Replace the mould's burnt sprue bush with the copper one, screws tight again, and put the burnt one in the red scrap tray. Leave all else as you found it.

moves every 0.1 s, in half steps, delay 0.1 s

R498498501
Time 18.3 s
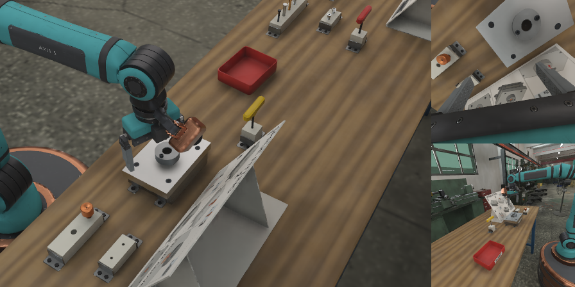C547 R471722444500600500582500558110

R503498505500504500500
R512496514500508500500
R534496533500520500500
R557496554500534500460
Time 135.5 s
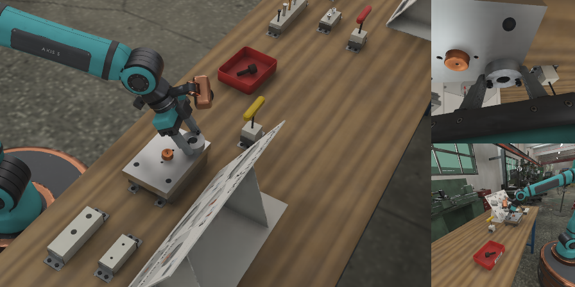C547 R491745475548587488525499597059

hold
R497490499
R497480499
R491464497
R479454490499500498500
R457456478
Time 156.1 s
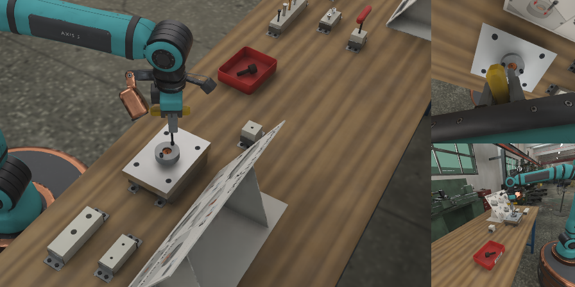C547 R479727471499600501506501400017

R496492505499376498500
R496496505499366498500
R493498504499364498500
R492498503499364498500
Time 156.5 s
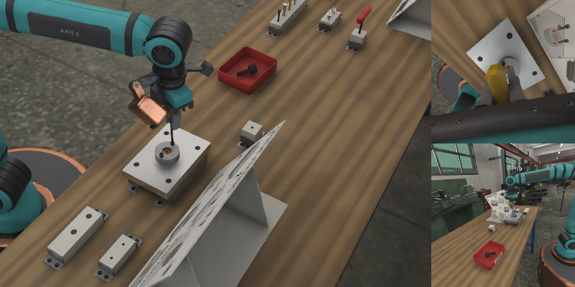C547 R479725472500600500565500424017

R492498503499364498500
R494496502500364500500
R493498500500364500500
R493498500500364500500
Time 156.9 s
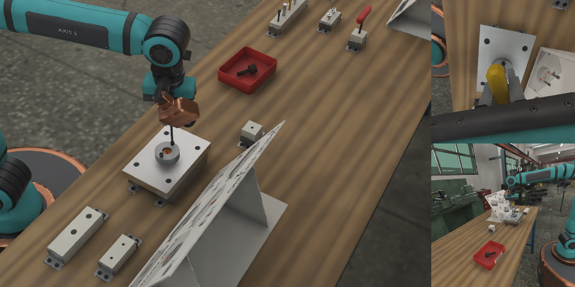C547 R478725473500600500600500496017

R492498498500364500500
R493498497500364500500
R495498496502364499500
R495498496502364499500
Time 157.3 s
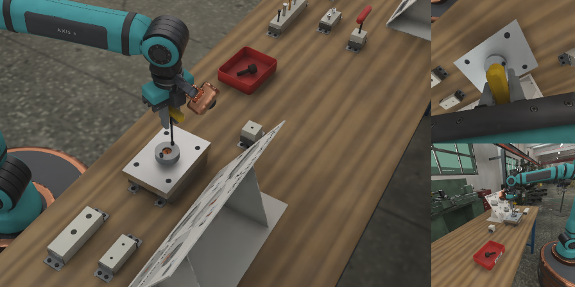C547 R478725472500600499570501571017

R495496496502364499500
R496496498500364500500
R498498497500364500500
R499498496500364500500
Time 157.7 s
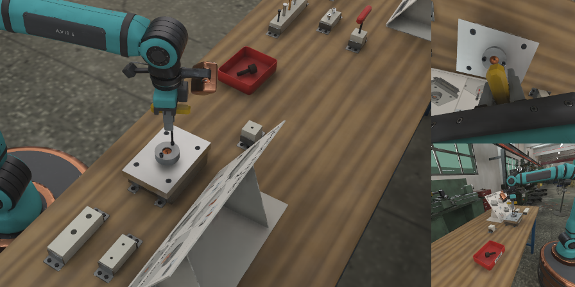C547 R477725472500600500495500600017

R499498496500364500500
R501498497500370500500
R499500498500404500500
R499502498500442500500
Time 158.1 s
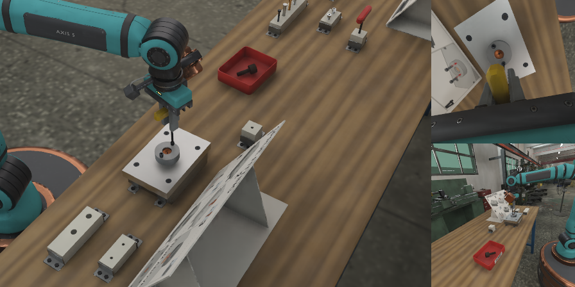C547 R478726471500600500424500565017

R497506499
R497510499500496500500
R497508502500522500500
R497504502500548500500
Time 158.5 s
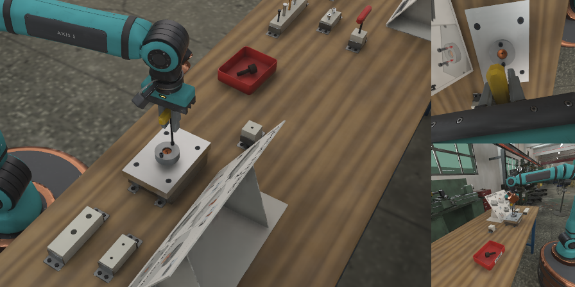C547 R478727471500600500410500544017

R495502503500582500500
R495502503500608500500
R495502503500626500500
R496502505500632500500
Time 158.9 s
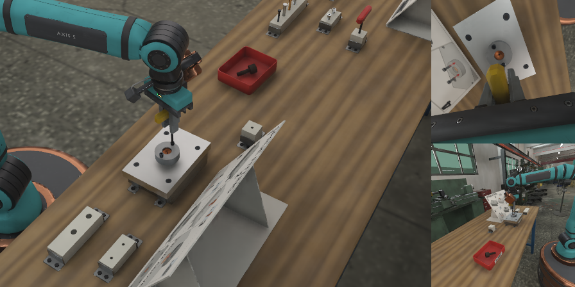C547 R478727471500600500435500576017

R496502505500632500500
R497502507500632500500
R499502506500632500500
R499502506500634500500
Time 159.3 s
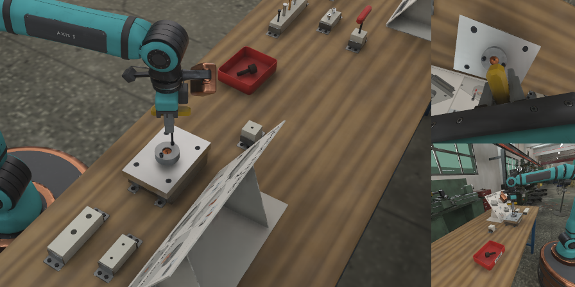C547 R477727472500600500508500600017

R501502504500634500500
R501502504498634501500
R502502503498632501500
R501502502498632501500
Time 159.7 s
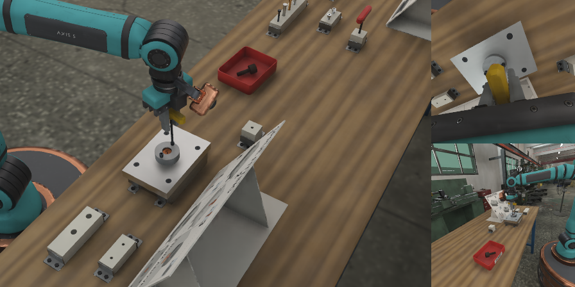C547 R478727472500600501577499563017

R503502501500634500500
R503502501500636500500
R502502499498638501500
R502502499498638501500
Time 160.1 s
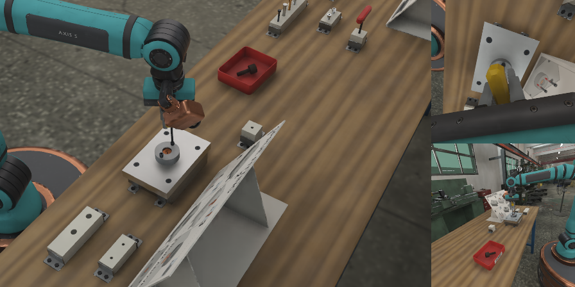C547 R478727472500600501599500488017

R501502497498640501500
R501502497500640500500
R499502496500632500500
R498502497500614500500
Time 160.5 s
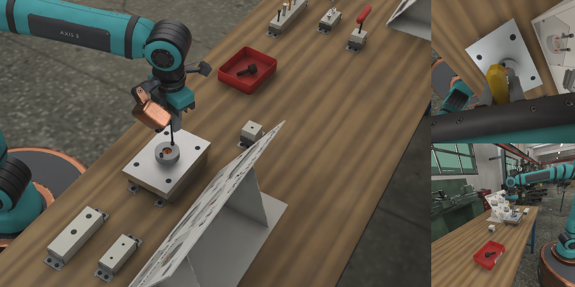C547 R479727472500600500558500418017

R498502497498586501500
R497502499498550501500
hold
hold
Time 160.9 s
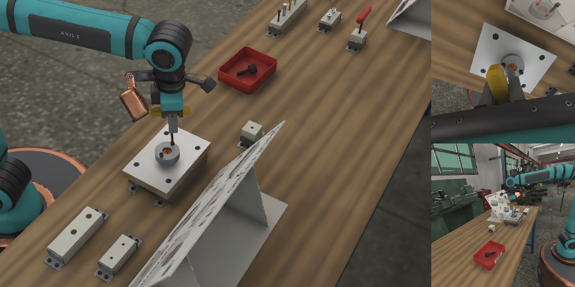C547 R479727472500600500505500400017

hold
R497492499500496500500
R496484501500486500500
R497482502500448500500
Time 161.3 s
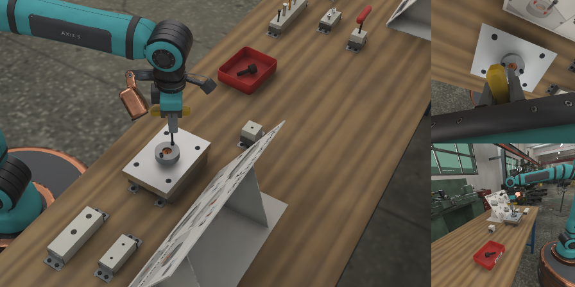C547 R479727471499600500505500400017

R495486503499406498500
R496492505499376498500
R496496505500366500500
R493498504500364500500
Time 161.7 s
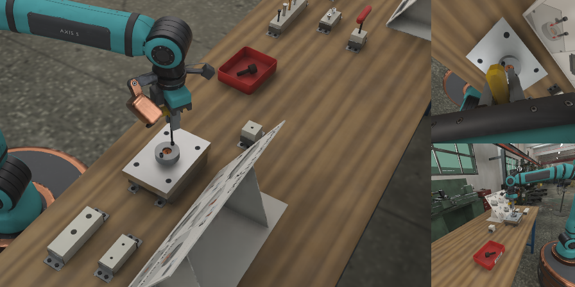C547 R479725472500600500557500418017

R495498503500364500500
R492498503501364497500
R494496502501364497500
R493498500500364500500
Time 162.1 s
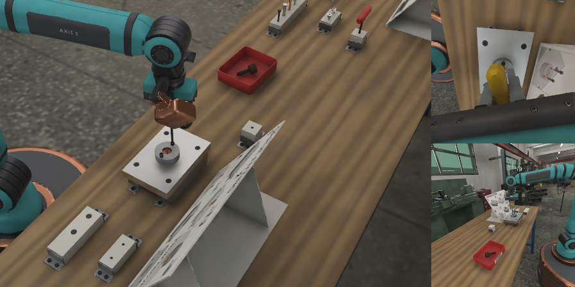C547 R479726472500600500597500476017

R493498500500364500500
R493498500500364500500
R492498498502364499500
R493496497502364499500
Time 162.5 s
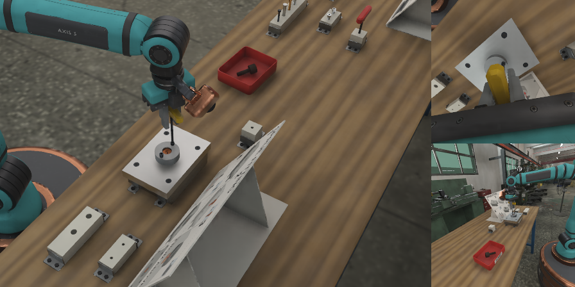C547 R478726472500600500577500563017

R495498496502364499500
R497498495500364500500
R497498495500364500500
R498498497500364500500
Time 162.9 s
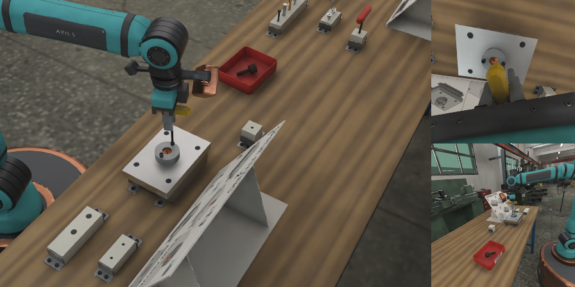C547 R477726472500600500506500600017

R498496497500364500500
R499498496500364500500
R499498496500370500500
R501500497500404500500
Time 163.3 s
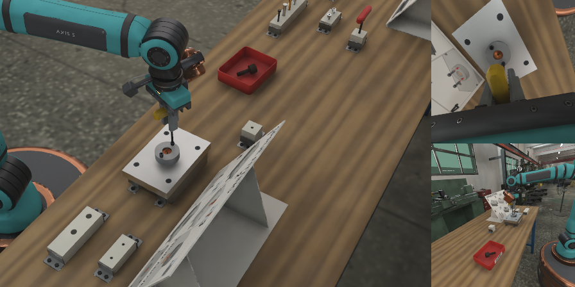C547 R477726471500600500438500578017

R499500498500442500500
R498506501
R497510502500496500500
R497510502500522500500
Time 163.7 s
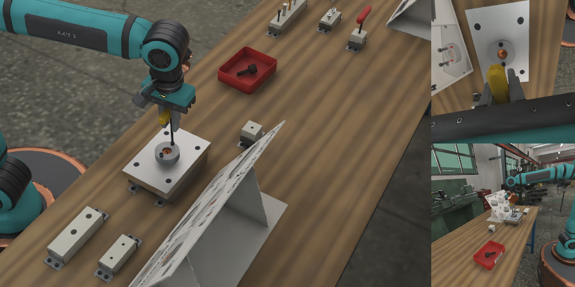C547 R478727471500600500410500543017

R496504501500548500500
R495502503500582500500
R495502503500608500500
R495502503500626500500
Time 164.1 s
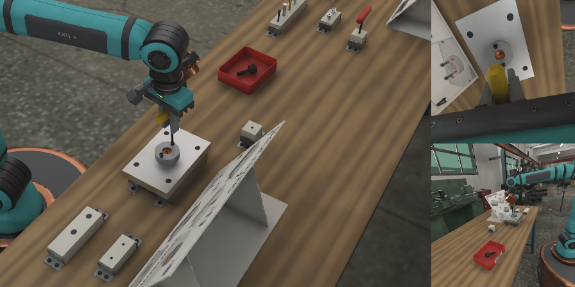C547 R478727471500600500428500570017

R496502505502632499500
R496502505500634500500
R496502505500632500500
R499502506500632500500
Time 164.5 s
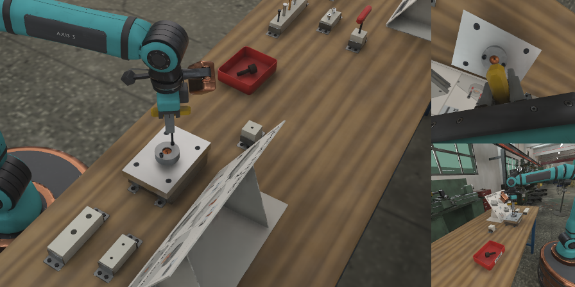C547 R477727472500600500499500600017

R499502506500632500500
R501502504498634501500
R501502504498632501500
R502502503500632500500
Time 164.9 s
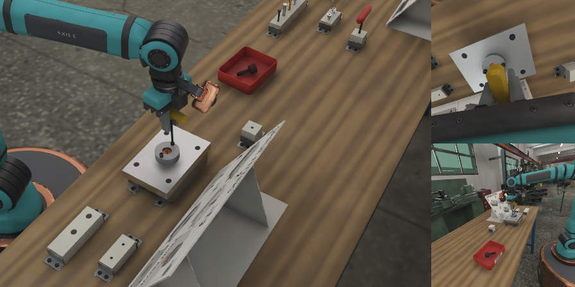C547 R478727472500600500571500571017

R501502502500632500500
R503502501500634500500
R503502501498636501500
R502502499498638501500
